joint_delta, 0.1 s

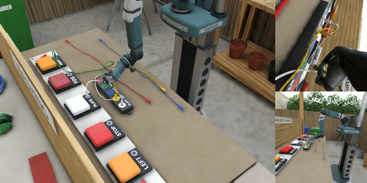R joints -3 69 117 -80 -70, 604 5 78, 74 -52 -42, 61 79 9, 1, tips 15 34 107, 18 55 109, 7 45 62. Torso joints 779. Base. Camera 1110 1033 1005, -43 -60 -67, -81 59 0

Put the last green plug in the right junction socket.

R498511493497474499t500511494i503487490m500501500 B500500500
